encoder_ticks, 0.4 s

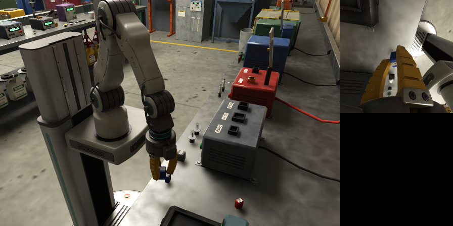R joints 27 21 123 36 40, 359 -151 85, 0 0 -100, -92 -40 0, 30. Torso joints 523. Camera 616 -642 643, -36 77 -52, 91 42 0
2352,2284,3453,2453,2503,30,523

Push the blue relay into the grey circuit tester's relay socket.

2241,2205,3344,2647,2436,17,523
